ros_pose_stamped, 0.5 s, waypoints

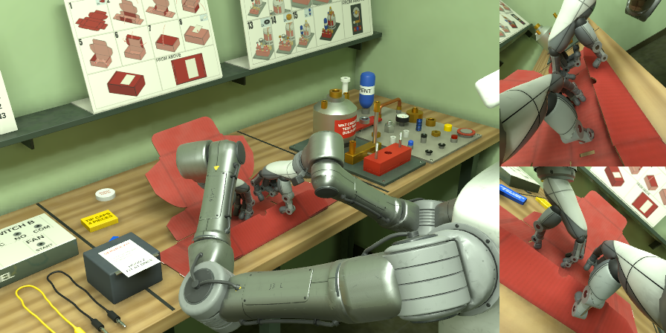R 664 -40 841, 19 2 -98, 98 9 19, 32, tips 14 16 122, 17 82 123, 7 47 81, -11 43 71. L 696 48 818, 1 0 -100, -18 98 0, 61, tips 12 -13 134, 24 -90 135, 6 -90 135, -11 -89 131. Base. Camera -261 893 1573, 66 -62 -43, -69 -72 -2
right_pose: {position: {x: 0.6636, y: -0.0399, z: 0.8415}, orientation: {x: 0.671, y: 0.735, z: 0.071, w: 0.067}}
right_gripper: {position: 0.0323}
right_thumb: {thumb_x: 0.0141, thumb_y: 0.0159, thumb_z: 0.1215}
right_index: {index_x: 0.0166, index_y: 0.0816, index_z: 0.1233}
right_middle: {middle_x: 0.0065, middle_y: 0.0473, middle_z: 0.0807}
right_ring: {ring_x: -0.0105, ring_y: 0.0433, ring_z: 0.0713}
left_pose: {position: {x: 0.6956, y: 0.0485, z: 0.8184}, orientation: {x: -0.091, y: 0.996, z: -0.001, w: 0.007}}
left_gripper: {position: 0.0606}
left_thumb: {thumb_x: 0.0124, thumb_y: -0.0129, thumb_z: 0.1340}
left_index: {index_x: 0.0242, index_y: -0.0898, index_z: 0.1353}
left_middle: {middle_x: 0.0063, middle_y: -0.0896, middle_z: 0.1352}
left_ring: {ring_x: -0.0112, ring_y: -0.0890, ring_z: 0.1313}
base: {forward: 0.0000, left: 0.0000, turn_left: 0.000}

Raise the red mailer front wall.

right_pose: {position: {x: 0.6645, y: -0.0404, z: 0.8388}, orientation: {x: 0.670, y: 0.735, z: 0.075, w: 0.069}}
right_gripper: {position: 0.0164}
right_thumb: {thumb_x: 0.0168, thumb_y: 0.0324, thumb_z: 0.1218}
right_index: {index_x: 0.0165, index_y: 0.0812, index_z: 0.1233}
right_ring: {ring_x: -0.0105, ring_y: 0.0433, ring_z: 0.0712}
left_pose: {position: {x: 0.6949, y: 0.0496, z: 0.8019}, orientation: {x: -0.089, y: 0.996, z: 0.014, w: -0.001}}
left_gripper: {position: 0.0650}
left_thumb: {thumb_x: 0.0125, thumb_y: -0.0114, thumb_z: 0.1341}
left_index: {index_x: 0.0257, index_y: -0.0943, index_z: 0.1354}
left_middle: {middle_x: 0.0071, middle_y: -0.0909, middle_z: 0.1368}
left_ring: {ring_x: -0.0113, ring_y: -0.0893, ring_z: 0.1312}
base: {forward: 0.0001, left: 0.0000, turn_left: 0.000}
